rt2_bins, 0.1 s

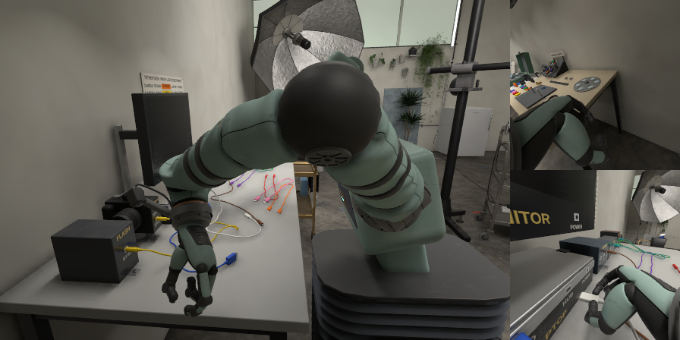R 633 -293 55, 68 -2 -73, 4 -100 6, 2, tips 12 31 91, 16 51 92, 5 38 52. L 441 409 142, 28 41 -87, 82 -57 0, 13, tips 14 -22 90, 14 -57 92, 5 -37 62. Base. Camera 301 703 423, 10 -96 -27, -99 -10 -2

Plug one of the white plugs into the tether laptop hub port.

0 130 128 128 130 128 123 253 128 128 128 128 128 128 128 128 128 128 128 128 128 128 128 214 128 128 128 128 128 128 128 128 128 128 128 128
